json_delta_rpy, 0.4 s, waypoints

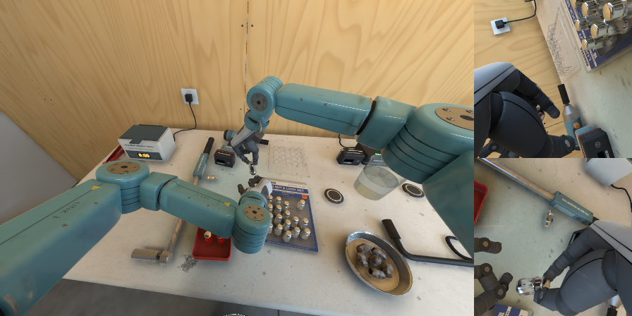R 563 4 176, -5 -38 -93, 39 85 -37, 4, tips 15 33 124, 16 59 125, 7 44 65. L 512 12 120, 67 52 -53, -62 78 -2, 15, tips 15 -26 124, 15 -69 125, 7 -43 70. Base. Head 6 43. Camera 190 10 534, 73 8 -68, 11 -99 0

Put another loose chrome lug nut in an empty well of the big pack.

{"right": {"position": {"x": -10.7, "y": -88.8, "z": 1.4}, "rotation": {"roll": 8.9, "pitch": -12.1, "yaw": 3.9}, "grip": 0.00, "thumb": {"thumb_x": 2.2, "thumb_y": 15.3, "thumb_z": -4.8}, "index": {"index_x": 3.0, "index_y": -16.2, "index_z": -5.4}, "middle": {"middle_x": 0.0, "middle_y": 1.0, "middle_z": -1.5}}, "left": {"position": {"x": 29.6, "y": 36.1, "z": -22.0}, "rotation": {"roll": -3.6, "pitch": 2.5, "yaw": 17.7}, "grip": 0.18, "thumb": {"thumb_x": -0.3, "thumb_y": 1.0, "thumb_z": 0.0}, "index": {"index_x": 0.0, "index_y": -0.8, "index_z": 0.3}, "middle": {"middle_x": -0.7, "middle_y": -1.3, "middle_z": 4.0}}, "base": {"forward": -0.1, "left": -0.2, "turn_left": 0.0}}
